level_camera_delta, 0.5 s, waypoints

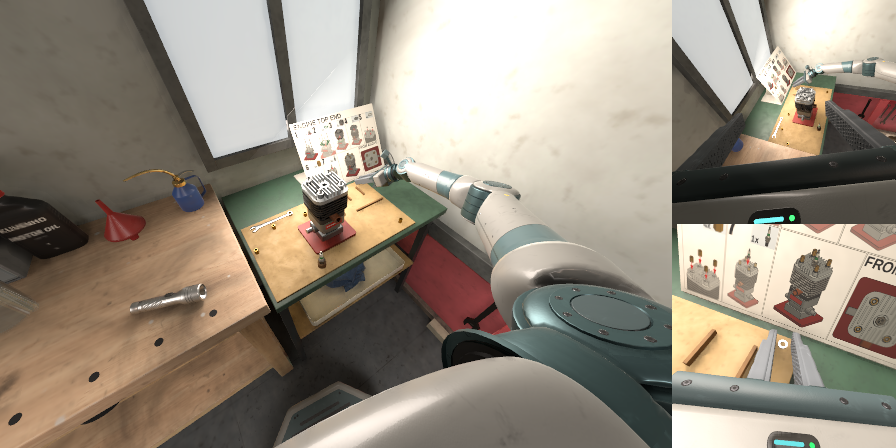R 110 616 850, -62 57 54, 66 0 75, 23. L -363 -8 230, 45 53 72, 85 1 -53, 128. Base. Head -24 47. Camera 642, 0 73 68, 100 0 0

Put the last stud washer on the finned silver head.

R500501501500500500500 L500500500500500500500 B500500500
